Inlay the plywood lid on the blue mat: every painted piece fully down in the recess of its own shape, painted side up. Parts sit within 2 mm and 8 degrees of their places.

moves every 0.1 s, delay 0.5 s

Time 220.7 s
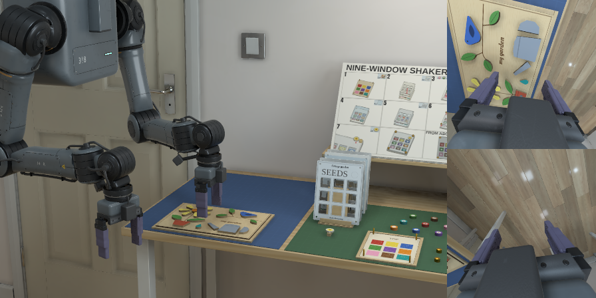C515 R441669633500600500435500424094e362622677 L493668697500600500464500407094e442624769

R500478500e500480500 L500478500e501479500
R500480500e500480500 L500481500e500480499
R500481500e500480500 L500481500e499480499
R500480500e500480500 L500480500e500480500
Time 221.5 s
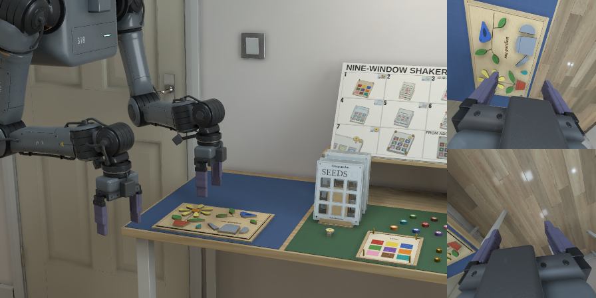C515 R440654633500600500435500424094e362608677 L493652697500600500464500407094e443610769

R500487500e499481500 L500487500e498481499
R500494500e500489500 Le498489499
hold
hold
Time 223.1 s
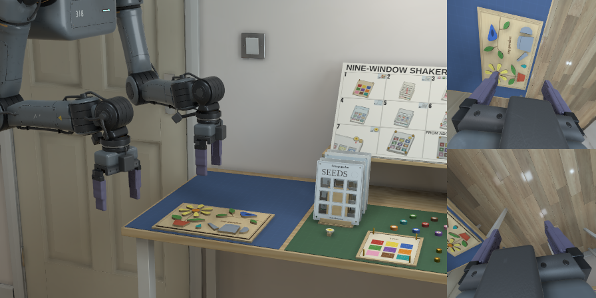C515 R441639633500600500435500424094e362592677 L493638697500600500464500407094e442594769

hold
hold
hold
hold
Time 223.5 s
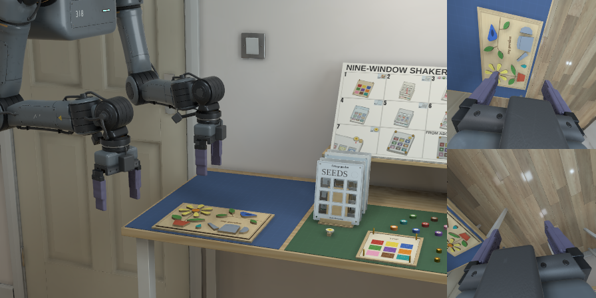C515 R441639633500600500435500424094e362592677 L493638697500600500464500407094e442594769

done
